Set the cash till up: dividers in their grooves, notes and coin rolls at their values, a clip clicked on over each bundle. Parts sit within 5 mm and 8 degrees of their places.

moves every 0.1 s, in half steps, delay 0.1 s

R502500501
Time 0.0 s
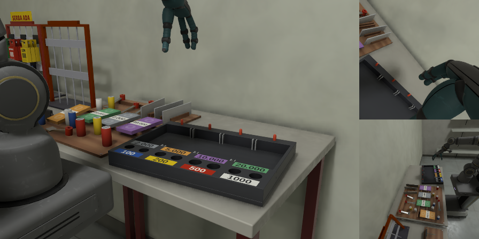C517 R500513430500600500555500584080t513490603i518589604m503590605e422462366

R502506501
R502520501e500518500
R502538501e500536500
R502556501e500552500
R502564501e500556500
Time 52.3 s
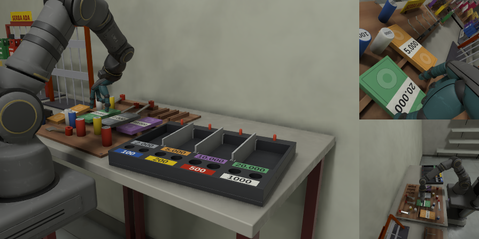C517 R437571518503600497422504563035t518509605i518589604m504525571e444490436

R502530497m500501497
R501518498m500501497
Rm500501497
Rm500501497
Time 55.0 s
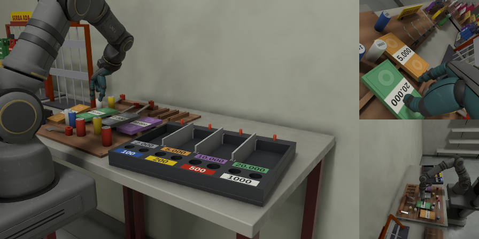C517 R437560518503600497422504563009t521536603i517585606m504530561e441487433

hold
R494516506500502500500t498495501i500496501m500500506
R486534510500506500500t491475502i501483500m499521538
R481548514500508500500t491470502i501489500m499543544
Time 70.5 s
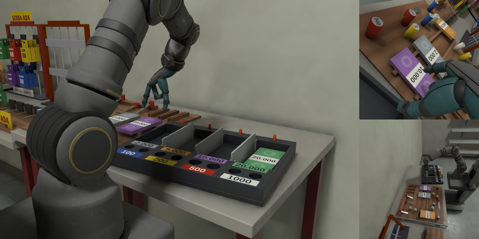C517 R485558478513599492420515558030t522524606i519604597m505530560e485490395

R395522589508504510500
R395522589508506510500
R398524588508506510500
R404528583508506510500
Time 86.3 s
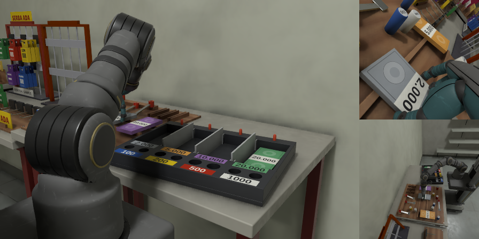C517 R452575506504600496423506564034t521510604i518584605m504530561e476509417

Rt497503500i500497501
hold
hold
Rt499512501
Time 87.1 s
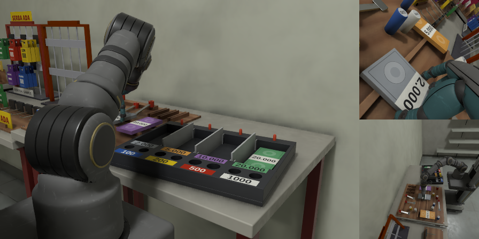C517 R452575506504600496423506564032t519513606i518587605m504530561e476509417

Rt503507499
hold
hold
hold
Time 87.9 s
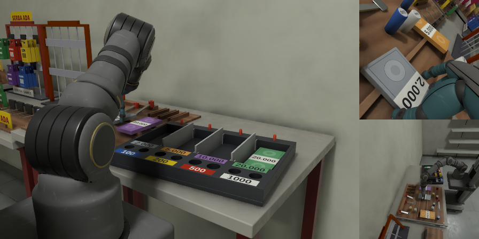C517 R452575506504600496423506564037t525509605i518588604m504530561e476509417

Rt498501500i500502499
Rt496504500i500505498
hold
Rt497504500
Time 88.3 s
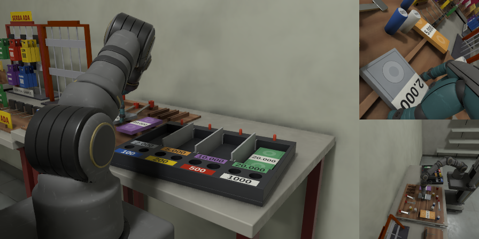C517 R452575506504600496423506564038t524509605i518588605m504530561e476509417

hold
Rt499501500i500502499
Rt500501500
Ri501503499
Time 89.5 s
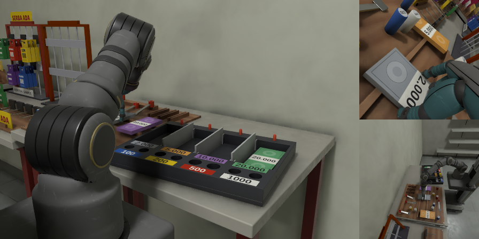C517 R452575506504600496423506564030t516520606i519596601m504530561e476509417

Rt503519496i499503499
Rt503519495i499498501
Rt503519495
hold
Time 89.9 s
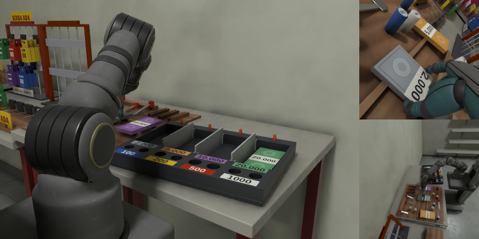C517 R452575506504600496423506564023t516531605i518604597m504530561e476509417

hold
hold
hold
Rt506480502i500499500
Rt507481501i500499500
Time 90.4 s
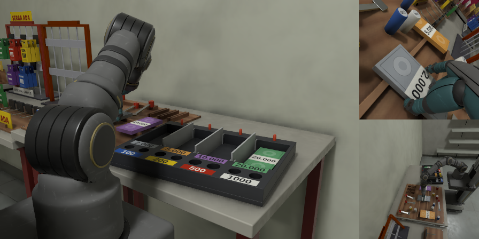C517 R452575506504600496423506564023t517533605i519605596m504531561e476509417

Rt506491500i501501499
Rt504492500i501502499
Rt498492500
Rt495492500i501501500
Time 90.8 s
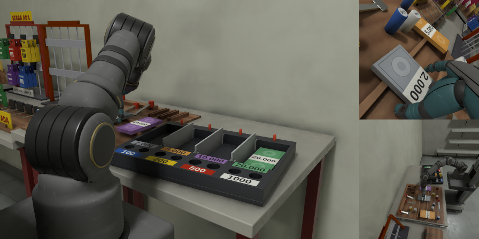C517 R452575506504600496423506564038t524518606i519606595m504530561e476509417

hold
Rt496500499
Rt498503499
Rt500505499
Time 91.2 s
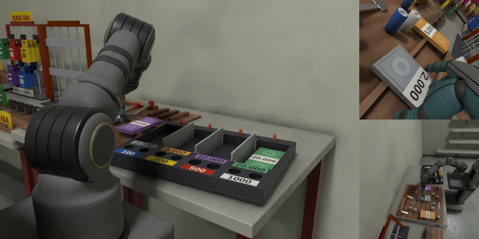C517 R452575506504600496423506564043t518512606i520606595m504530561e476509417

Rt500504499
hold
hold
hold
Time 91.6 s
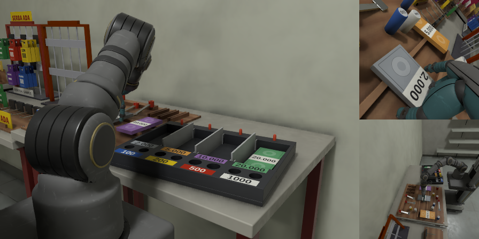C517 R452575506504600496423506564038t518517605i520606596m504530561e476509417

R500480500
R498464503
R491458511500498500500
R484466516
R484480513499496502500
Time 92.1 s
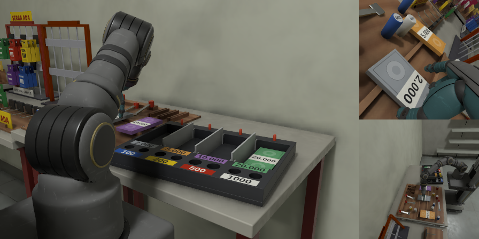C517 R451570507504600496423506563039t518517605i520606596m504530561e475509418

hold
hold
R500498500
hold
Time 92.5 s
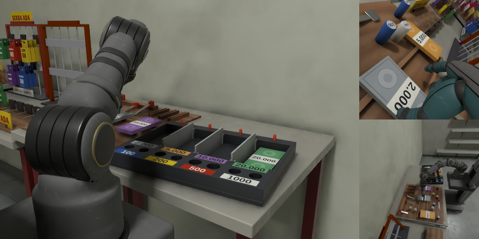C517 R449569508504600496422505562039t518517605i520606596m504530561e474511419

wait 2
Rt500492500i498488507
Ri498487507
Ri498487507
Ri499492504
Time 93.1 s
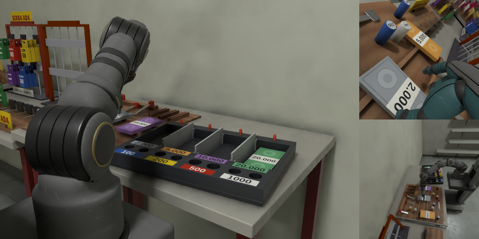C517 R449569508504600496422505562039t518511605i518595602m504530561e473511419

hold
hold
hold
hold
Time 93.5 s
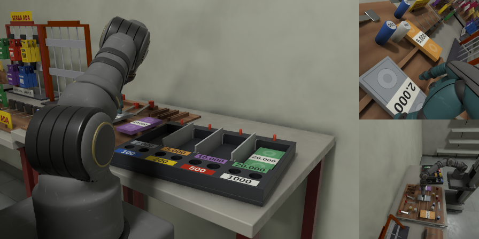C517 R449569508504600496422505562038t518509605i518588605m504530561e473511419

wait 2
R501512498501502498500
R501526498
R501534498
R503534499
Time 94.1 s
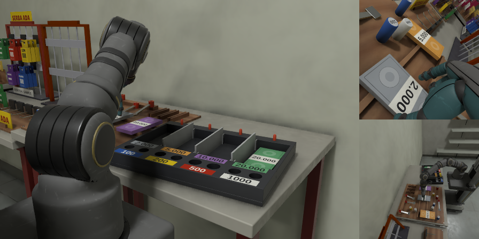C517 R449572508504600496423506563038t518509605i518588605m504530561e474511419

R501524498
hold
hold
hold
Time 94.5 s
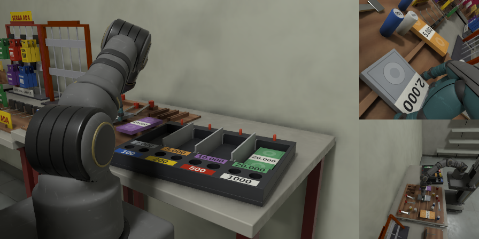C517 R449575508504600496423506563038t518509605i518588605m504530561e474512419

Rt500502500i500503499
Rt500513500
Rt498513500
Rt498513500i501500500
Rt500513499i500497501
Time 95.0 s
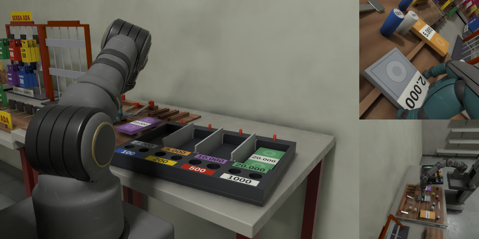C517 R449575508504600496423506563032t517517605i518593603m504530561e474512419

Rt503512499i500494503
Rt503512499i500495502
Rt502512499i500496502
Rt502512498i499494502
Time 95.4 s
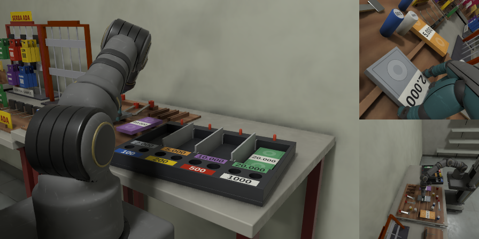C517 R449575508504600496423506563030t518519606i518594602m504530561e474512419

hold
hold
R503474499
R504446498
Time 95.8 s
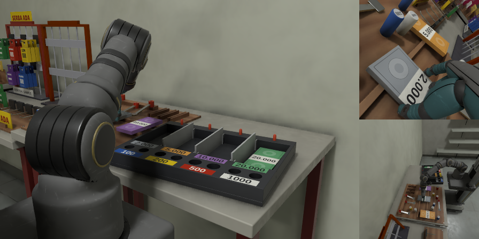C517 R449575508505600496423506563028t519522606i518595602m504530561e474512419

R517420482499498497500
R532410463498498496500
R556422437496496492500
R575442416493494488500
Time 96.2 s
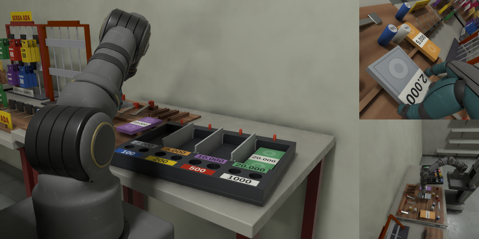C517 R453561504507600496422508562028t519522606i517595602m504530561e475504414

R587466402490492486500
R591482395488490485500
R592490393488490485500
R594496392488490485500
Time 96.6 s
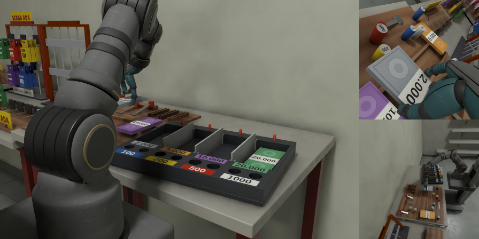C517 R468557487515598491420518557028t519522606i517595602m504530561e479493402

R594498392488490485500
R594500392488490485500
R594502394488492485500
R589506398488492485500
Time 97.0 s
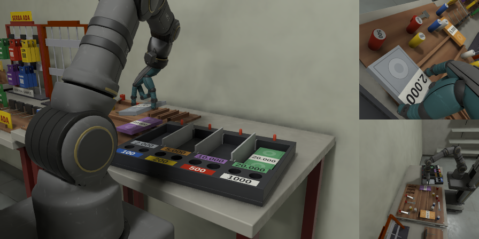C517 R484557470524596487419528552028t520522606i517595602m504530561e480486391

R573514416489494488500
R553522439491494492500
R530520465
hold
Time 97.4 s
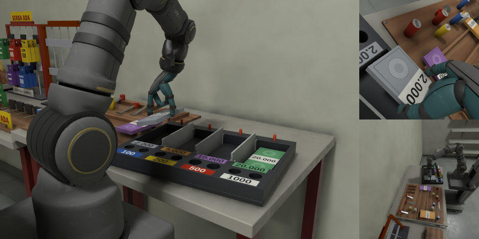C517 R495560458530594483419535548028t519522606i517595602m504530561e480484385

hold
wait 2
R503508502499498497500
R503518502498494496500
R503532502
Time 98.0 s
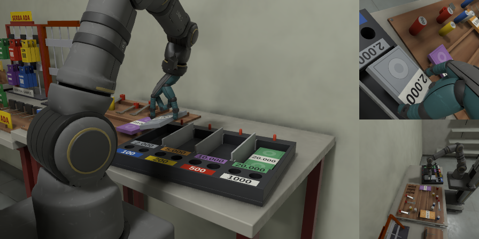C517 R495561458531593483419536547028t519522606i517595602m504530561e480484386

R502538501
R502542501
R500542500
R501540498
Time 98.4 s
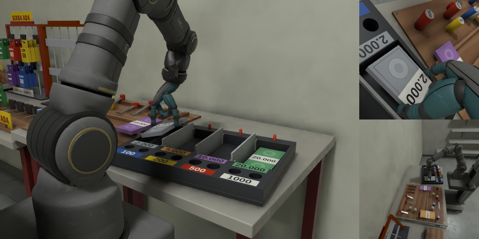C517 R495567458533593483419537545028t519522606i517595602m504530561e482485388

R501532498
R501520498
hold
hold
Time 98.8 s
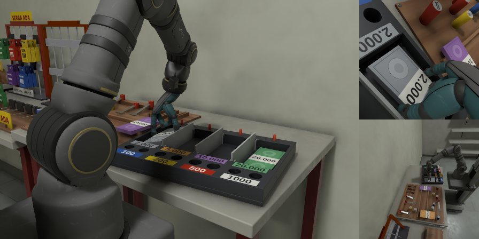C517 R495573458533593483419537545028t519522606i517595602m504530561e483486389

hold
Rt502500500i501504498
Rt504500500
Rt505500500
Rt505500500i501503498
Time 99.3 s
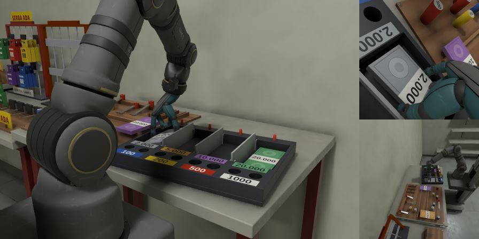C517 R496573458533593483419537545030t522522606i518597600m504530561e483486389

Rt502499500
Rt499499500
Rt497500500i500506497
Rt495500500i500507496
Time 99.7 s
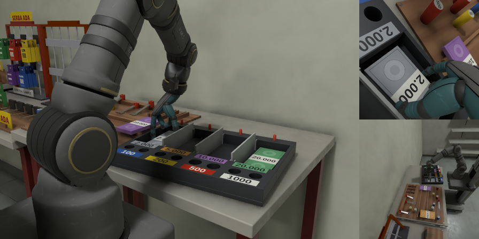C517 R496573458533593483419537545029t524522606i518597600m504530561e483486389

Rt494500500i499507496
Rt494499500i499507496
Rt496499500
Rt500498500i500507496
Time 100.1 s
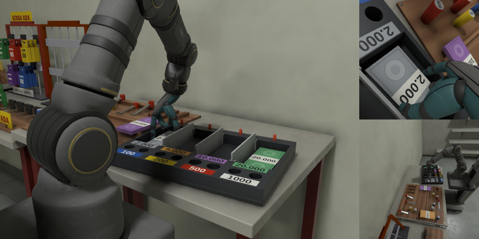C517 R496573457533593482419537545029t518523605i518599599m504530561e483486389

Rt504498500
Rt506498500i501506497
R499496502499500497500i501505497
R499490502496500492500t505498500i501504497
R499476502495500489500t504498500i501503498
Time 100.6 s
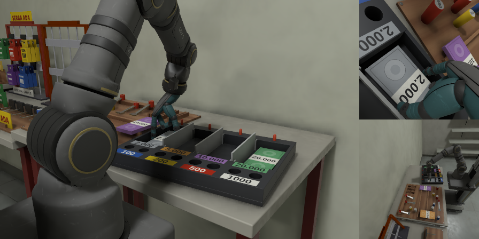C517 R496572458535592482419539544030t523522605i518600599m504530561e482486389

R499458502t501499500
R500440500t497500500i500503498
R501430498
R501440498
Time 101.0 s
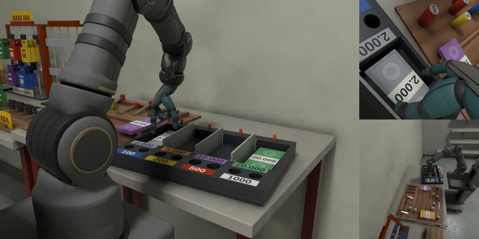C517 R495564458538591480421543544031t523521605i518599600m504530561e479484387

R501462498t498500500
Ri501503498
hold
hold
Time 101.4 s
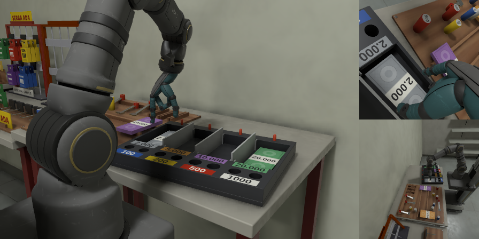C517 R495559458538591480421542544030t521521605i519599600m504530561e478484386

hold
B500503500
B501511500
B503524500
B505537500
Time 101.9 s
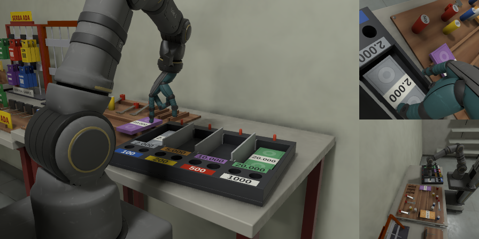C517 R493559460537591481421542544030t521521605i519599600m504530561e475484389

B506549500
B507557500
B508563500
B508566500
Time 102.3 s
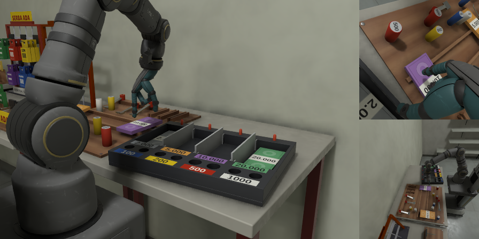C517 R477559477538591480421542544030t521521605i519599600m504530561e460484405

B508567500
B508565500
B508561500
B506553500
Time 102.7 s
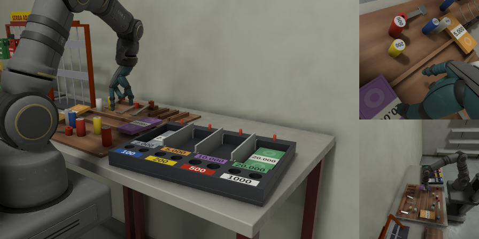C517 R458559496538590480421543544031t521521605i519599600m504530561e441484425

B505543500
B504532500
R504498498 B503519500
hold
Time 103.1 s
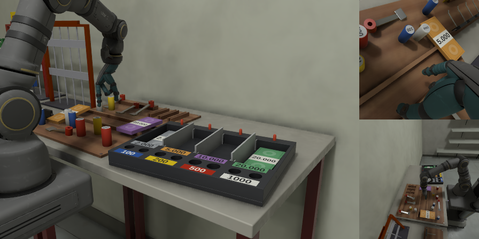C517 R448559507538590480421543544031t521521605i519599600m504530561e431484435

hold
hold
hold
hold
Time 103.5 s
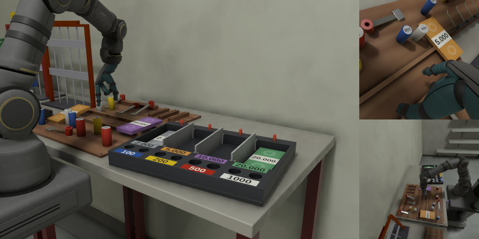C517 R448559506538591480421542544031t521521605i519599599m504530561e431484435

hold
R480502508505502503500i500502499
R456506519512504508500
R425510534521508512500
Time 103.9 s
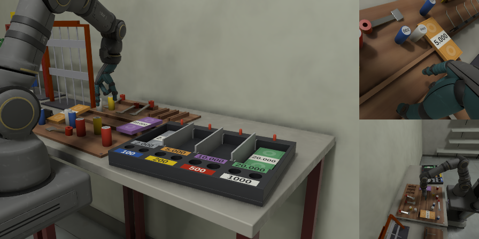C517 R445560508536591482420540545031t521521605i519600599m504530561e431483435

R404512544528510516500
R390514550530512520500
R384516552532512521500
R385520551531514523500
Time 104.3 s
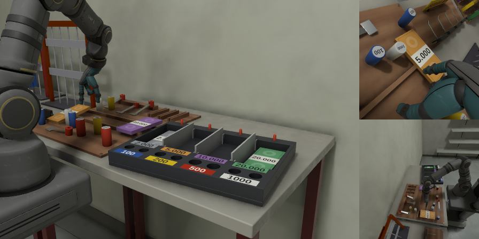C517 R428562516526596495420524556032t521521605i519601598m504530561e428482434

R389524548529512522500
R412530538524510518500
R438532528517508514500
R468524515
